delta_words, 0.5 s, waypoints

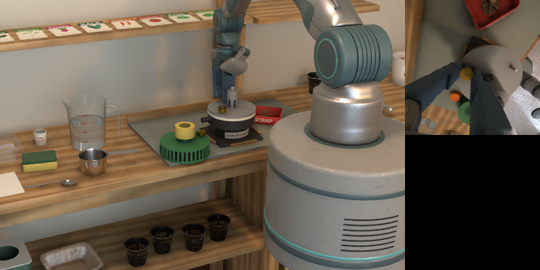R 85 749 1971, 0 100 0, 55 -1 -84, 24. Base. Camera 867, 1 41 91, 100 -2 0

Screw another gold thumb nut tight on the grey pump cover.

R left 12 down 1 cw 64 close 9 B500500500
